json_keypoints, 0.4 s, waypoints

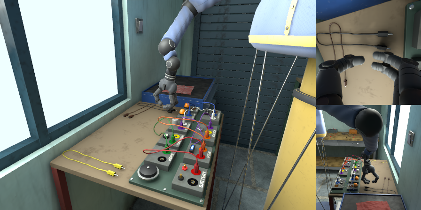R 458 -457 43, 16 -15 -98, -74 64 -22, 18, tips 0 -21 159, 15 19 160, -15 19 160. Base. Camera 600 581 453, -10 -93 -36, -99 10 1
{"arm": {"points": [438.6, -439.2, 160.4, 472.4, -468.7, 47.4, 444.4, -444.6, 39.1], "thumb": [0.0, -21.1, 158.9], "index": [15.2, 19.5, 160.2], "middle": [-15.2, 19.0, 160.2]}, "base": [0.0, 0.0, 0.000]}

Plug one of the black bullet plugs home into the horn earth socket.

{"arm": {"points": [432.8, -445.4, 156.4, 466.0, -475.8, 43.6, 438.4, -450.8, 35.2], "thumb": [0.0, -21.2, 159.4], "index": [15.2, 20.2, 160.3]}}
